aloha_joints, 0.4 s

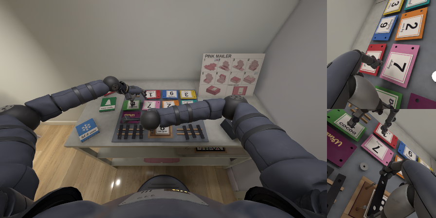R joints 70 10 -95 110 32 -96 100, 440 61 90, 1 0 -100, 100 0 1, 87, tips 15 -4 124, 24 97 125, 6 98 125, -10 42 59, -22 40 54. L joints 71 45 -85 90 77 -44 0, 600 159 90, 1 -1 -100, -71 71 -1, 94, tips 15 8 124, 23 -99 126, 6 -102 125, -10 -40 66, -21 -39 60. Torso joints 712. Base. Head 0 52. Camera 125 0 616, 61 0 -79, 0 -100 0
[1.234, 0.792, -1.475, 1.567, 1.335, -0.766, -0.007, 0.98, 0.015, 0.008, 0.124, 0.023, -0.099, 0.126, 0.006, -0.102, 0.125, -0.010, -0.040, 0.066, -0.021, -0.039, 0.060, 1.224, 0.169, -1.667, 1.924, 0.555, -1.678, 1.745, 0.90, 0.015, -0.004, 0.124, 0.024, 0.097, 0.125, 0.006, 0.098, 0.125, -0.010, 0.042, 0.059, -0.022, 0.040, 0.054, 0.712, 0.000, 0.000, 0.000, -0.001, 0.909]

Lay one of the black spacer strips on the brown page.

[1.234, 0.792, -1.475, 1.567, 1.335, -0.766, -0.007, 0.98, 0.015, 0.008, 0.124, 0.024, -0.102, 0.125, 0.006, -0.102, 0.125, -0.010, -0.040, 0.066, -0.021, -0.039, 0.060, 1.204, 0.148, -1.680, 1.890, 0.533, -1.663, 1.748, 0.75, 0.015, 0.003, 0.125, 0.024, 0.095, 0.125, 0.006, 0.095, 0.125, -0.011, 0.042, 0.059, -0.021, 0.040, 0.054, 0.712, 0.000, 0.000, 0.000, -0.001, 0.907]
